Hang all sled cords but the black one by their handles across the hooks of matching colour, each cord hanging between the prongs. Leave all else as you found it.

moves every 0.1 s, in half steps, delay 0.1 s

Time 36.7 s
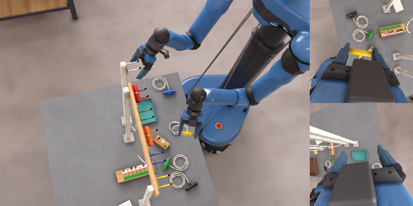C570 R502873427453582467471521593094e574884477 L567903355486578439401493514069e647889404

L497390470490520507500
L495390471492520506500
L493392472493522508500
L491392473493522508500
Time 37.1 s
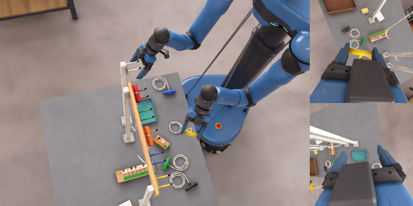C570 R502873427453582467471520593094e574884477 L566879348472573438405490530069e642887401

L490392471491522509500
L489392472490524512500
L488390475488524512500
L488388475486524513500
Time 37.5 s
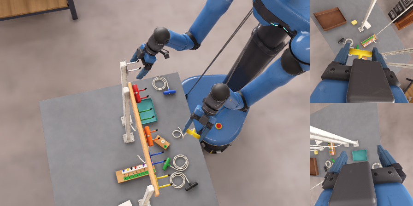C570 R502873427453582467471521593094e574884477 L564855342456567440413486547069e630883394

L486390471484524517500
L484390468482526518500
L483392461481526516500
L481396456480526519500
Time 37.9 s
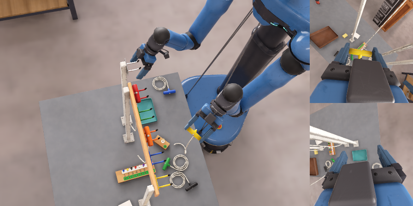C570 R502873427453582467471521593094e574884477 L561831336438554443426483565069e619875382

L478400446480526519500
L477404440480524519500
L476410434480524519500
L476416429480526519500
